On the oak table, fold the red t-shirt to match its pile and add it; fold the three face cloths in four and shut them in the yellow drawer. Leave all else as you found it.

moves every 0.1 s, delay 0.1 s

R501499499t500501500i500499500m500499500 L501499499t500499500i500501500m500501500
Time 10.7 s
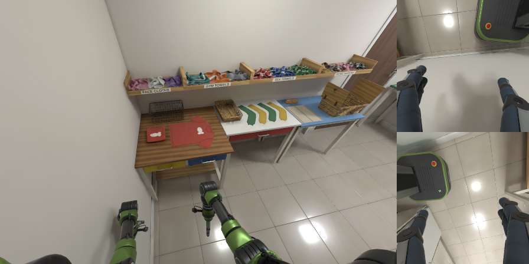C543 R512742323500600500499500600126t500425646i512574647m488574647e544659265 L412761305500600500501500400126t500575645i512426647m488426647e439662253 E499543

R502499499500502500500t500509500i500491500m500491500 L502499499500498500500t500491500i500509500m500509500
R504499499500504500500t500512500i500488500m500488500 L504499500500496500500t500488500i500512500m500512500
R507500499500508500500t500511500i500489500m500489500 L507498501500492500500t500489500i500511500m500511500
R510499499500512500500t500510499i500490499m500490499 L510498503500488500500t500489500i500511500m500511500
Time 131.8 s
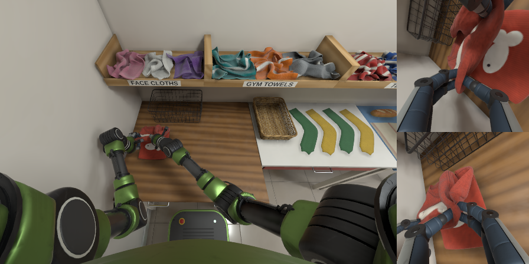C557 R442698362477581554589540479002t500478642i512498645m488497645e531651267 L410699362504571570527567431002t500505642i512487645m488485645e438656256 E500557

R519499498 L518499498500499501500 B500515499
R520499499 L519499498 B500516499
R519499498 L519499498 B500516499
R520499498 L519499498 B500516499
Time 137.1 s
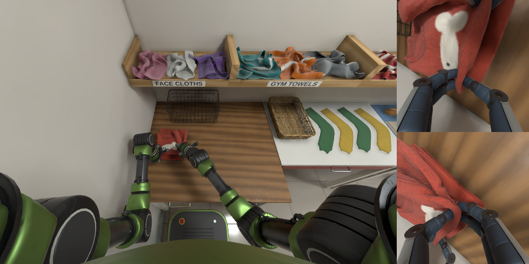C557 R473712347470592527560540431002t500478642i512498645m488496645e550655250 L440712346503589545520544412003t500505642i512485645m488484645e444656250 E500557

hold
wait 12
R501501497t500524491i500482489m500483489 L500502496t500480487i500521491m500518493
R501498497t500514496i500497496m500498496 L500500496t500493495i500510496m500508497
R500497497t500500501i500519501m500520501 L500499496t500514502i500495500m500495501
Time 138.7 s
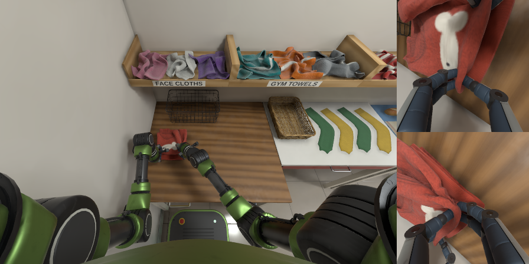C557 R473712347470592527560540431002t500478642i512498645m488497645e551655250 L440711346503589545520544412003t500505642i512485645m488484645e444656250 E500557

R500497498t500493503i500528502m500528502 L500499497t500524503i500487501m500488502
R500497498t500490503i500530501m500527501 L500498498t500525503i500486502m500487502
R500497498t500490503i500520501m500521501 L500497498t500522502i500487501m500488501
R500498498i500515500m500510500 L500498497t500518502i500492501m500495501
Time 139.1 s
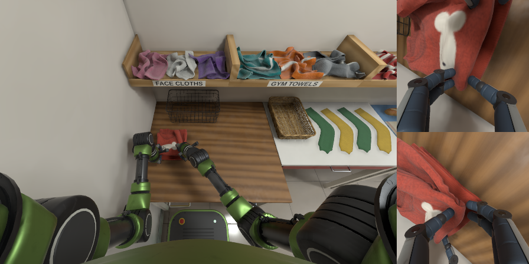C558 R474711346471592526561539430028t500474645i512518646m488519646e551655250 L440710345503590544520542412027t500520644i512476646m488476646e444655250 E500557

R500498498t500496501i500511500m500503500 L500499497t500514502i500499500m500499500
R500497498t500501500 L500499498t500506501
Rt500502499 L500497498t500495500i500503500m500502500
R501498497t500503499 Lt500492500
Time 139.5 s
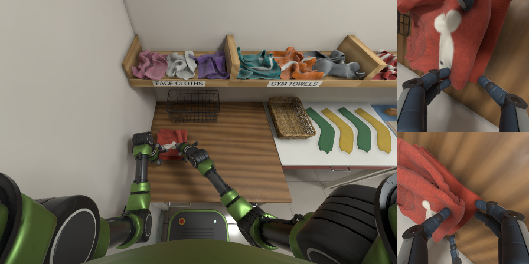C558 R473710345471592526561538430045t500468646i512531646m488528646e551656249 L440710344503590543520542411050t500538646i512470647m488471647e444656250 E500557

R501498497i500501501 L501498497
R500498496i500500501 L501498496t500496500
R500497495i500498501 L501497495
R500496494i500497501 L500495494
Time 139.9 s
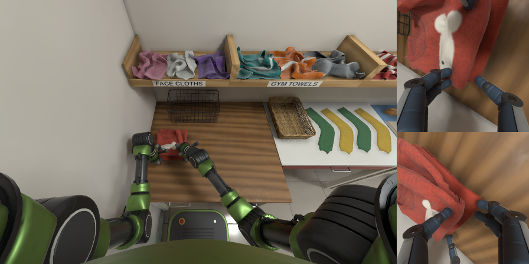C558 R474709345471592526561538430043t500471645i512533646m488528646e552656249 L440709343503590543520542411041t500530646i512472647m488472647e444656249 E500557

R500495493i500496500 L500494494
Ri500496500 L500496495
hold
hold
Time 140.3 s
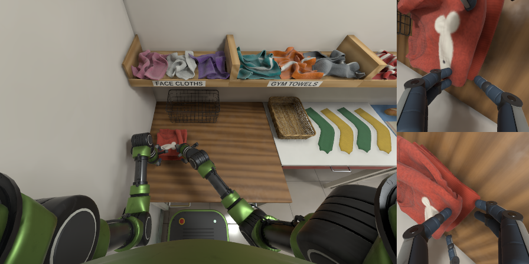C558 R473708343471592526561538430041t500471645i512530647m488528646e552656248 L440708342503590543520542412040t500529646i512472647m488472647e444656247 E500557

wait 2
R501499499
R502498498 L501498498501500500500
R504496497501499499500 L501496496502499500500
R506493496501497499500 L500492493503499500500
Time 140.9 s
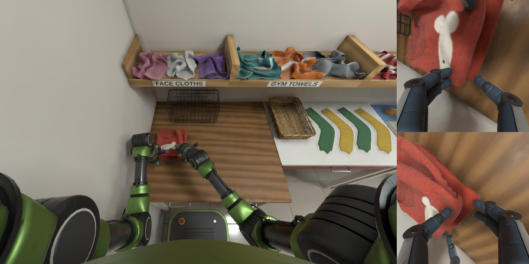C557 R475709344471592526560538430041t500471645i512528647m488528646e553656248 L442709343503590544519542411040t500529646i512472647m488472647e445656249 E500557

R509490495501496499500 L500489491504499499500
R511487493501495499500 L499486489506499499500
R513486492502494498500 L500484488506498499500
R513485492502493498500 L500483487507498499500
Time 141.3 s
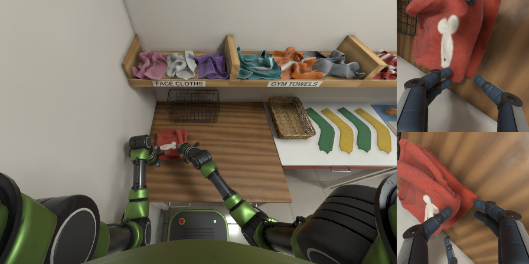C557 R477706343471592526564538433041t500471645i512528647m488528646e555656246 L441705341504588548521546414040t500529646i512472647m488472647e446656244 E500557

R513486492502493498500 L500484488506498499500
R511487493502494499500 L499486489506498499500
R508490494502496499500 L499489492
R506494496501497499500 L500493494503499500500
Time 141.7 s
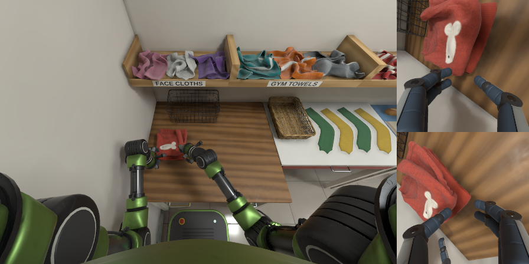C557 R480700339471592526570539440041t500471645i512528647m488528646e557656242 L440699335503584554524552418040t500529646i512472647m488472647e446655235 E500557

hold
L500498498501500500500
R500499499
hold
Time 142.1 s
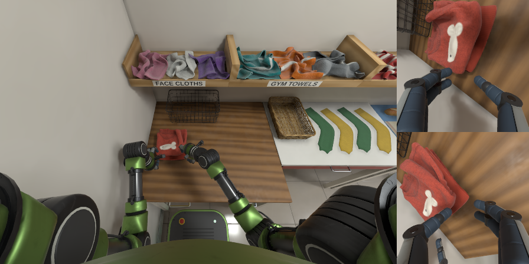C557 R482699338471592526572538442041t500471645i512528647m488528646e557656241 L440697334502582557525554420040t500529646i512472647m488472647e446655233 E500557

hold
L501500499
hold
R500500499
hold
R500500499
R500500499
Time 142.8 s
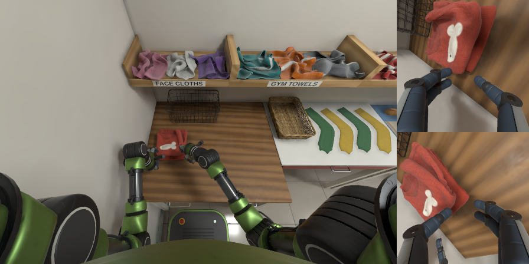C557 R482699338471592526572538442041t500471645i512528647m488528646e557656241 L440697334503582557525554420040t500529646i512472647m488472647e446655232 E500557

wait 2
R498498503500499499500
R494495509501497499500
R490493516501494498500
R487492521501491498500
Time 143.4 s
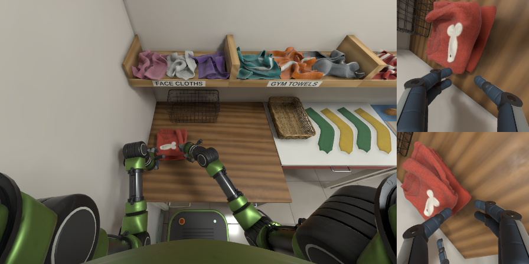C557 R480698340472592525574538444041t500471645i512528647m488528646e556656243 L440697334503582557525554420040t500529646i512472647m488472647e446655233 E500557

R483491525501489497500
R481491528501488497500
R480492529502488496500
R480493529502487496500
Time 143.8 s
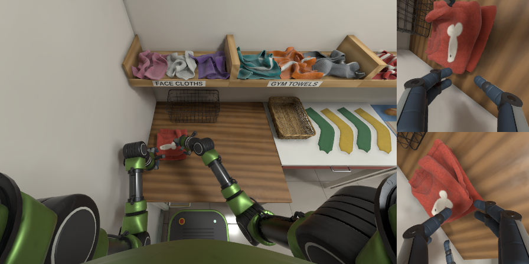C558 R474695349472593523582536454041t500471645i512528647m488528646e550655253 L440697334503582557525554420040t500529646i512472647m488472647e447655232 E500557

R479495529502487496500
R478496529501487497500
R478497529501487497500
R477498530500487497500
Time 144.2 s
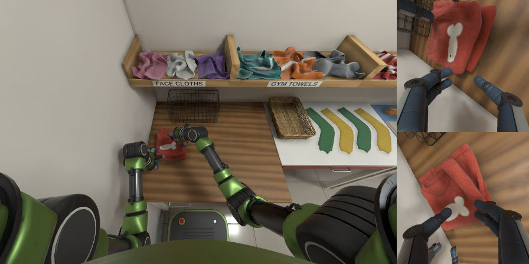C558 R467694359473594520589532469041t500471645i512528647m488528646e542652266 L440697334503582557525554420040t500529646i512472647m488472647e447655232 E500557

R475500532500487497500
R473503534500487497500
R473505533500487497500
R474507531499487497500
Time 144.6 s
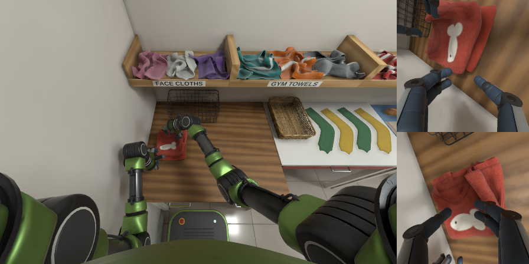C557 R459696373474595516594528483041t500471645i512528647m488528646e534645283 L441698336503582557524554420040t500529646i512472647m488472647e447656234 E500557

R479509525499487498500
R485511519499488498500
R493516511
R498520505500496499500
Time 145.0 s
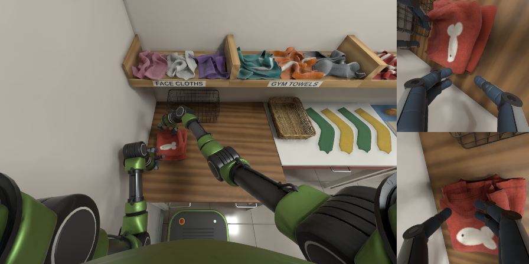C557 R452699382475596510597525497041t500471645i512528647m488528646e525632300 L441698336503582556524554420040t500529646i512472647m488472647e447656234 E500557

R501521501
R502518499
R502512499
hold
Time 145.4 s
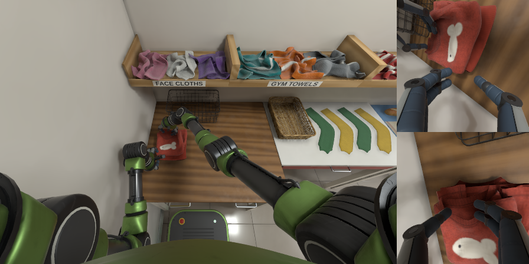C557 R451707383475596510597525499041t500471645i512528647m488528646e521624307 L441698336503582557524554420040t500529646i512472647m488472647e447656234 E500557

hold
hold
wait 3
R502498498
hold
